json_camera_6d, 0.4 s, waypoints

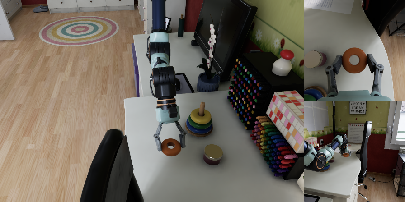R 64 152 786, 11 99 2, -98 11 -15, 69. Camera 705, 0 -78 -63
{"arm": {"position": [0.064, 0.152, 0.786], "rotation": [0.155, 0.007, -0.988, -0.982, 0.109, -0.153], "gripper": 0.069}}

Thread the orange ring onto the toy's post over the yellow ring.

{"arm": {"position": [0.122, 0.072, 0.820], "rotation": [0.198, 0.002, -0.980, -0.969, 0.151, -0.196], "gripper": 0.050}}
